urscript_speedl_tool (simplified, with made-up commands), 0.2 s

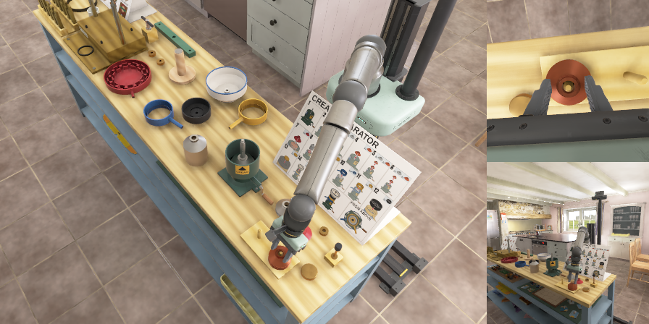R 120 1183 539, -20 97 -16, -62 0 78, 46. Base. Camera 2049, 0 80 60, 100 0 0

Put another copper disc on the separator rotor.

speedl(in_tool([0.000, 0.000, 0.000, 0.00, 0.00, 0.00]), a=5)
rq_move(255)
set_base([0.000, 0.000, 0.00])
